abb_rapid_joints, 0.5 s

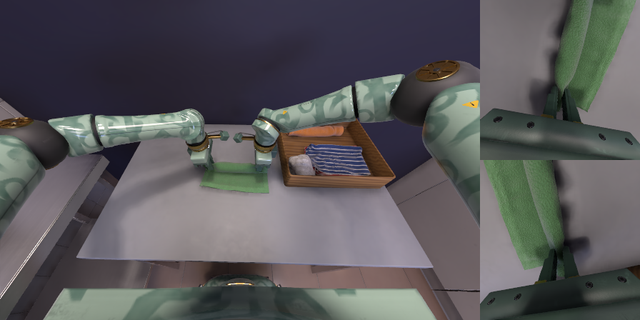R joints 105 14 -126 87 -100 63 -36, 509 -71 842, 5 3 -100, 100 -2 5, 13. L joints 87 30 -99 90 104 -78 -8, 514 112 842, 4 -15 -99, -100 2 -5, 11. Torso joints 309. Base. Head 0 52. Camera 153 0 1338, 62 0 -79, 0 -100 0
T_ROB_R: MoveAbsJ [104.5,13.7,-125.7,86.5,-99.9,62.9,-36.4], vmax, fine, tool0;
T_ROB_R: g_MoveTo 13.4;
T_ROB_L: MoveAbsJ [87.0,30.1,-99.5,90.2,103.9,-78.5,-7.8], vmax, fine, tool0;
T_ROB_L: g_MoveTo 10.8;
Set_torso [309.0];
Set_base [0.0,0.0,0.0];
Set_head [0.0,52.0];

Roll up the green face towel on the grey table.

T_ROB_R: MoveAbsJ [106.0,13.8,-129.7,96.9,-130.9,58.0,-7.7], vmax, fine, tool0;
T_ROB_R: g_MoveTo 10.3;
T_ROB_L: MoveAbsJ [84.3,34.3,-100.6,101.7,72.8,-70.4,6.2], vmax, fine, tool0;
T_ROB_L: g_MoveTo 9.6;
Set_base [0.0,-0.1,0.0];
Set_head [0.1,52.0];
